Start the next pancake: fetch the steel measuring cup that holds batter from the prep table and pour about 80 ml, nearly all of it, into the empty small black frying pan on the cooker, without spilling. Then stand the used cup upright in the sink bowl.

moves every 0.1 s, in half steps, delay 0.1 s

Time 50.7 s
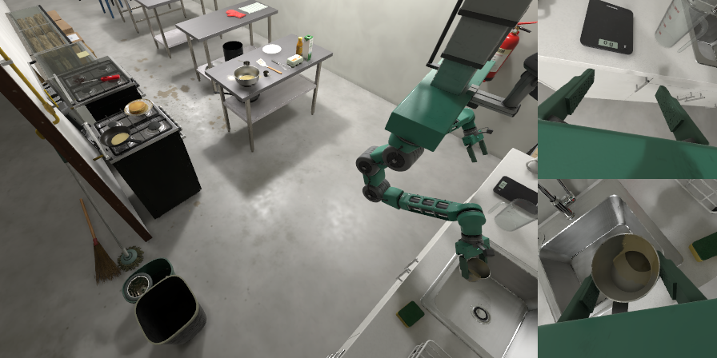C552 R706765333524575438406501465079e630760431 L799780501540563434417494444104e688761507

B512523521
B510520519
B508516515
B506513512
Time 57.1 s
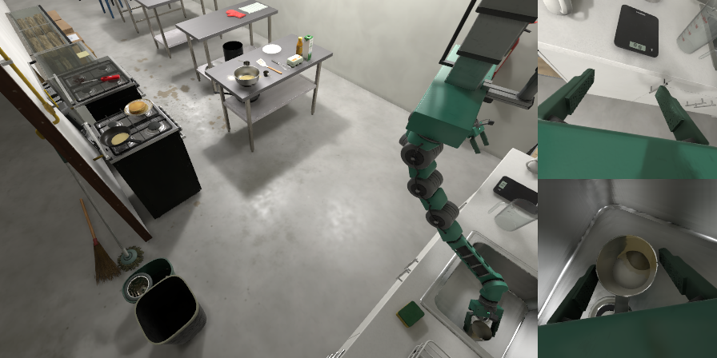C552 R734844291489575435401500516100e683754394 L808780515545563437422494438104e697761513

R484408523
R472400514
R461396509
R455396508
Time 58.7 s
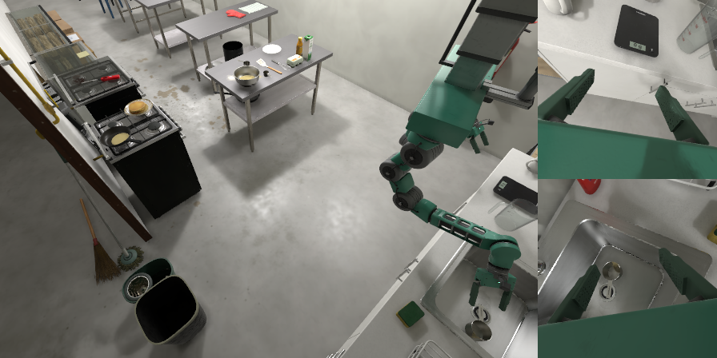C552 R710784305489575435401500516100e659759418 L808780515545563437422494438104e697761513

hold
hold
hold
R502500500
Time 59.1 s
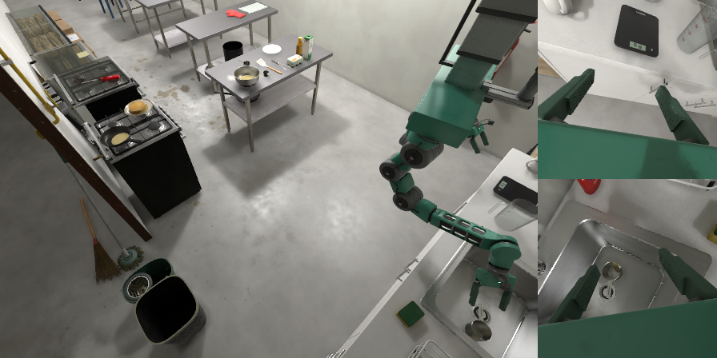C552 R710784305489575435401500516100e659758418 L808780515545563437422494438104e697761513

hold
hold
hold
hold
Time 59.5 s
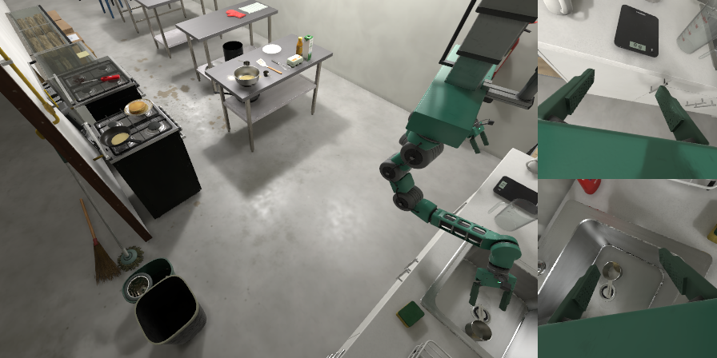C552 R710784305489575435401500516100e659758418 L808780515545563437422494438104e697761513

hold
hold
hold
hold
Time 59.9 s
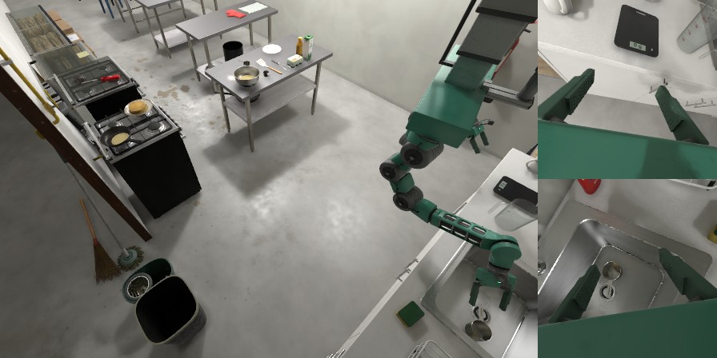C552 R710784305489575435401500516100e659758418 L808780515545563437422494438104e697761513

hold
hold
hold
hold
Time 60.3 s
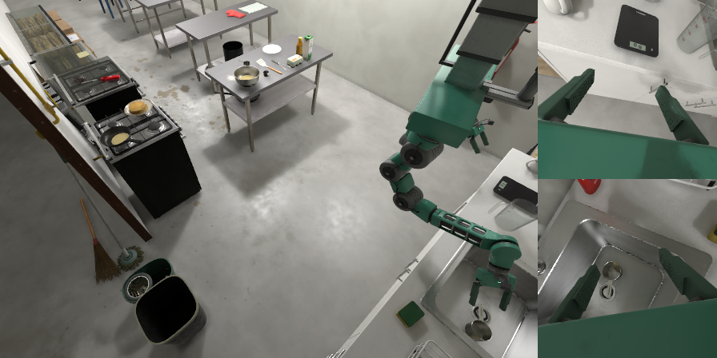C552 R710784305489575435401500516100e659758418 L808780515545563437422494438104e697761513

hold
hold
hold
hold
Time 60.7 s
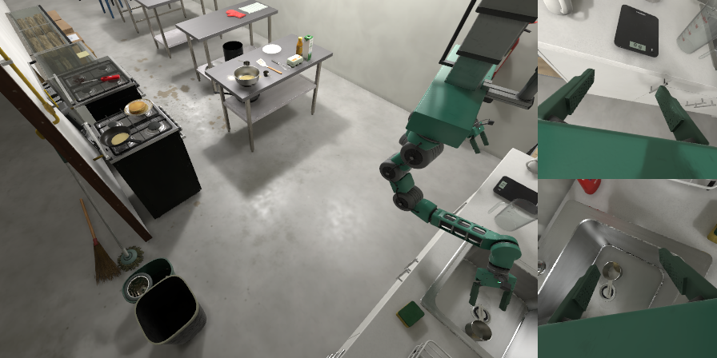C552 R710784305489575435401500516100e659758418 L808780515545563437422494438104e697761513

done
